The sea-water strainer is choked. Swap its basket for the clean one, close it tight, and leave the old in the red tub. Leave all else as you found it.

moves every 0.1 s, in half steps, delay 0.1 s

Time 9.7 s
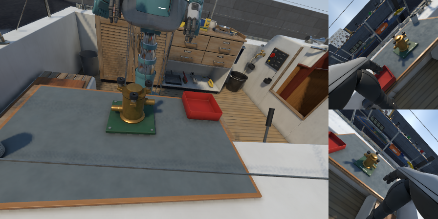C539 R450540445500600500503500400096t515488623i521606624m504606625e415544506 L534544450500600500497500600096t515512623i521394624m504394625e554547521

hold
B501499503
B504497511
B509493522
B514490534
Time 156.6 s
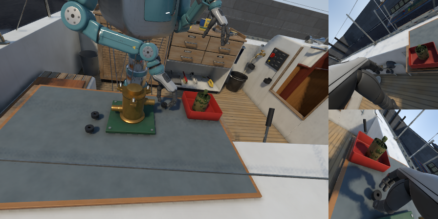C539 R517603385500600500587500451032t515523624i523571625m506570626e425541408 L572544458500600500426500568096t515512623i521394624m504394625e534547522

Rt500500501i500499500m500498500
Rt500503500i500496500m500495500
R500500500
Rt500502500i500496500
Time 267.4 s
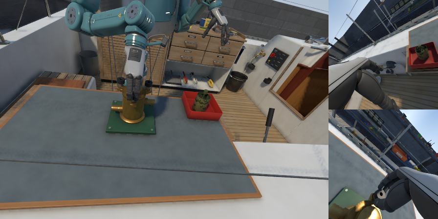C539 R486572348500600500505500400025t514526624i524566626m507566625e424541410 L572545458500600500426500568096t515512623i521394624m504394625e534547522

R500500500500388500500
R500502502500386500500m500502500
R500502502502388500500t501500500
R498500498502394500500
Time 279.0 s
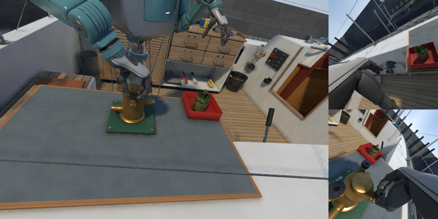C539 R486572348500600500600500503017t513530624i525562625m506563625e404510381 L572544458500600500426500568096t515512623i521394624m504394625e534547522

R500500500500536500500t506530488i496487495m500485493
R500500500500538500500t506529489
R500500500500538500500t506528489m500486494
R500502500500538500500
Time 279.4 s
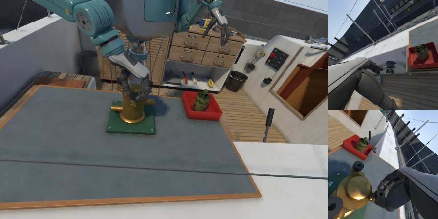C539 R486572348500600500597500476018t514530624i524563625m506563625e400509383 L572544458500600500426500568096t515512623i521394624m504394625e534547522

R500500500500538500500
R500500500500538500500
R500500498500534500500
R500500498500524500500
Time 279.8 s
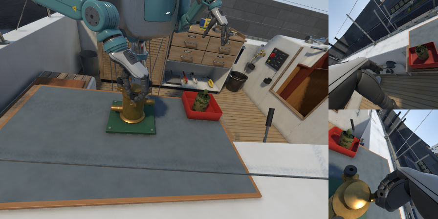C539 R486572348500600500587500451018t512530624i524563625m506563625e399513387 L572544458500600500426500568096t515512623i521394624m504394625e534547522

R500500498500516500500
R500500498500514500500t508529489m500484493
R500500498500514500500
R500500498500514502500
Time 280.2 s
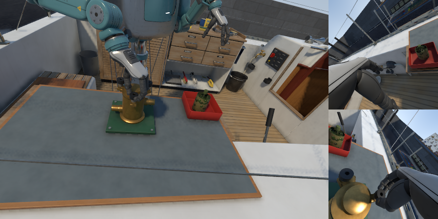C539 R486572348500600500581500441018t511530624i524563625m506563625e400517390 L572544458500600500426500568096t515512623i521394624m504394625e534547522

R500500498500512502500t510529489m499485493
R498500498500512500500
R498500498500514500500
R500500500500496500500
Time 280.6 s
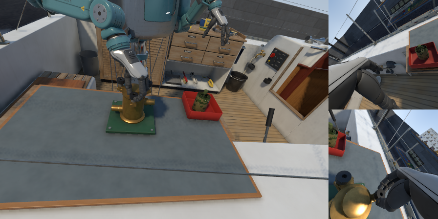C539 R486572348500600500575500434018t511529624i524563625m507563625e401519392 L572544458500600500426500568096t515512623i521394624m504394625e534547522

Rt511528489i498487496
hold
hold
hold
Rt507516496i498493498m499492497
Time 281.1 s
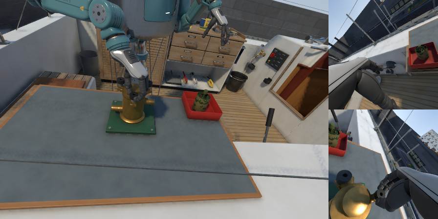C539 R486572348500600500578500437019t512529624i524562625m506563626e400519392 L572544458500600500426500568096t515512623i521394624m504394625e534547522

Rt501502500i500499500m500499500
Rt500499500i500501500m500501500
R500500500t500499500i500502500m500501500
Rt501499500i500502500m500502500
Rt501498500i500502500m500502500
Rt502493500i500508500m500508500
Rt503493500i499508500
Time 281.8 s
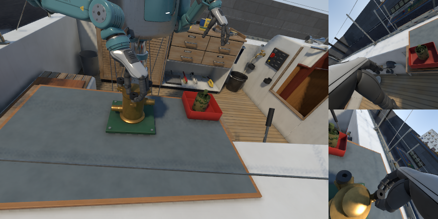C539 R486572348500600500577500436024t511526624i525565625m506566626e400519392 L572544458500600500426500568096t515512623i521394624m504394625e534547522

Rt503495500m500505499
Rt502499500
hold
hold
hold
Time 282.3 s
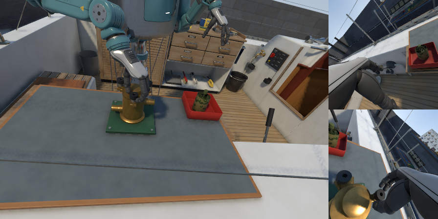C539 R486572348500600500577500436038t515520624i524573625m506573625e401519392 L572544458500600500426500568096t515512623i521394624m504394625e534547522

R500498500
R500490500
R500476500
R498456500
R492436499
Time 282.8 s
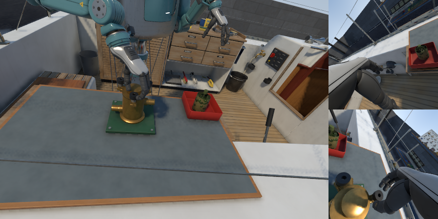C539 R486569348500600500577500436038t515520624i524573625m506573625e400518391 L572544458500600500426500568096t515512623i521394624m504394625e534547522

R471430498500502500500t500495500i500505500m500505500
R443436495500508500500t500489500i500511500m500511500
R423450496500512500500e443460529
R413468495500512502500e446482551
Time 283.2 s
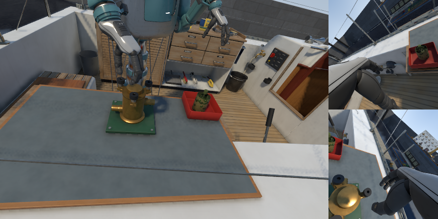C539 R477555347500600500575500434052t515513624i524581625m506581625e393508390 L572544458500600500426500568096t515512623i521394624m504394625e534547522

R421482494500512502500
R441490495
R465496496500504500500
R486498498
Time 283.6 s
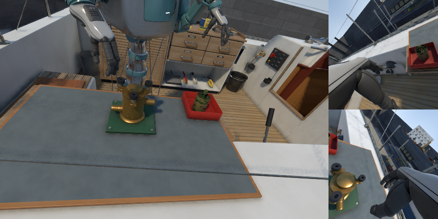C539 R463551346500600500570500429059t515509624i524584625m506584625e384506400 L572544458500600500426500568096t515512623i521394624m504394625e534547522

hold
hold
hold
hold
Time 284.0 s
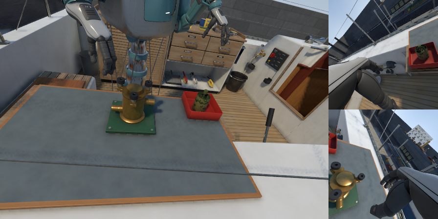C539 R462551346500600500570500428059t515509624i524584625m506584625e383507402 L572544458500600500426500568096t515512623i521394624m504394625e534547522

hold
hold
hold
hold
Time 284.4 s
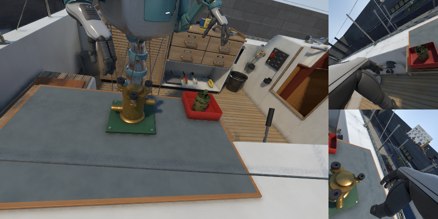C539 R462551346500600500570500428059t515509624i524584625m506584625e383507402 L572544458500600500426500568096t515512623i521394624m504394625e534547522

done
